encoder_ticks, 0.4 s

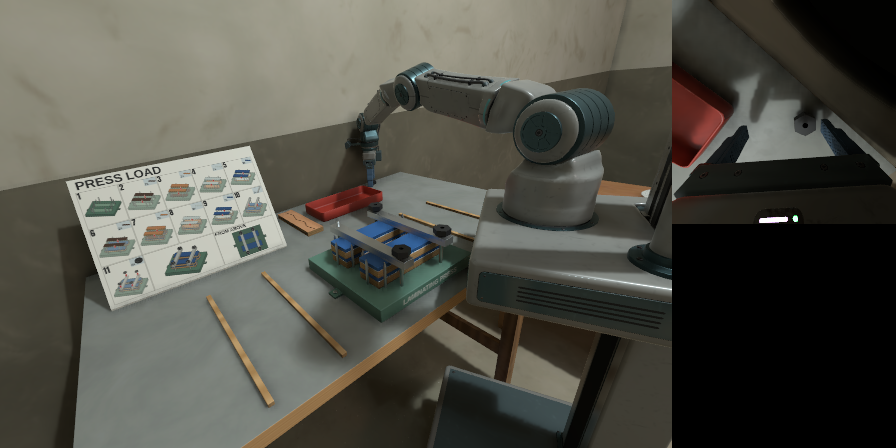R joints 34 73 -17 43 18 66 -65, 604 -447 34, 0 0 -100, 32 -95 -1, 104. Torso joints 584. Base. Camera 139 666 404, 46 -78 -42, -88 -46 -10
2431,2880,1859,2541,2248,2794,1312,104,584,0,0,2048

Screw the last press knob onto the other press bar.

2432,2894,1861,2536,2249,2784,1313,104,585,0,0,2048
